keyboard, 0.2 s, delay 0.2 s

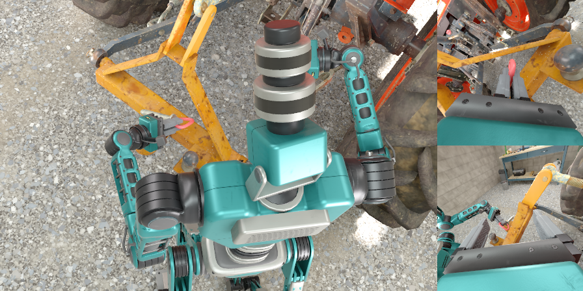R 297 1035 746, -96 27 3, 5 5 100, 94. L 66 1276 663, 76 37 54, 7 77 -63, 10. Camera 1385, 13 90 42, 99 -15 0

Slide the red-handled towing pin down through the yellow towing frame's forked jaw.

L> a15 r9 s1 k1 q3 l7 x9
